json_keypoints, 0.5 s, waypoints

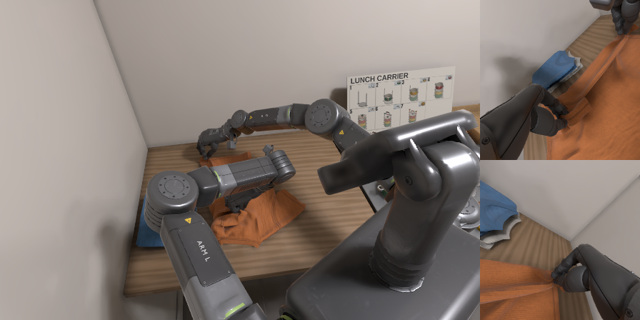R 736 -67 43, 19 18 -97, 70 66 26, 0, tips 13 40 125, 23 45 124, 6 52 126, -10 43 56, -22 42 51. L 452 -14 60, 3 4 -100, -60 -80 -5, 0, tips 13 -36 125, 25 -47 125, 7 -50 126, -10 -43 56, -22 -41 51. Base. Camera 13 264 764, 60 -40 -69, -59 -80 -4
{"right": {"points": [712.8, -88.3, 158.5, 728.7, -73.6, 40.0, 742.8, -60.4, 45.2], "thumb": [13.1, 40.2, 125.0], "index": [23.4, 45.4, 124.0], "middle": [6.3, 52.5, 125.9], "ring": [-9.8, 42.8, 55.6], "little": [-21.7, 41.9, 51.0]}, "left": {"points": [448.1, -19.7, 179.5, 445.9, -22.4, 59.2, 457.9, -6.3, 60.2], "thumb": [13.5, -35.5, 124.9], "index": [25.1, -46.6, 124.5], "middle": [7.0, -49.7, 126.5], "ring": [-9.8, -42.6, 55.8], "little": [-22.0, -41.5, 50.7]}, "base": [0.0, 0.0, 0.000]}

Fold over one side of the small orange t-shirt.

{"right": {"points": [709.8, -95.2, 151.6, 724.0, -81.4, 32.8, 737.8, -67.8, 37.8], "thumb": [21.6, 85.9, 97.4], "index": [17.0, 27.8, 113.8], "middle": [3.6, 30.2, 111.5], "ring": [-9.9, 43.0, 55.3], "little": [-21.2, 41.4, 51.5]}, "left": {"points": [444.7, -27.6, 164.3, 439.9, -34.5, 44.2, 451.5, -18.2, 44.5], "thumb": [17.3, -58.8, 116.1], "index": [20.7, -38.4, 121.3], "middle": [4.8, -37.3, 119.4], "ring": [-9.9, -42.8, 55.6], "little": [-21.7, -41.5, 50.6]}}
